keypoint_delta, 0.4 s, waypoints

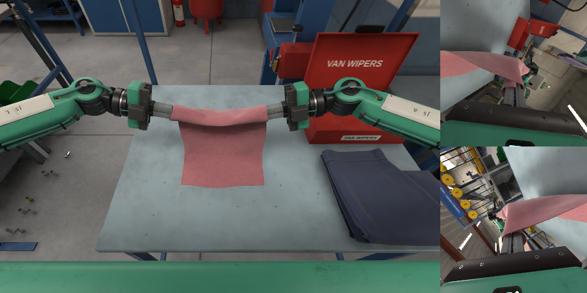R 98 367 389, -97 26 -1, 25 93 -27, 2. L -108 367 394, 97 26 0, 25 -93 27, 2. Base. Head 0 52. Camera 573, 0 79 61, 100 0 0

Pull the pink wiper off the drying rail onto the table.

R500509505502505499500496501 L500509505499506499501497501 B500500500 E501497
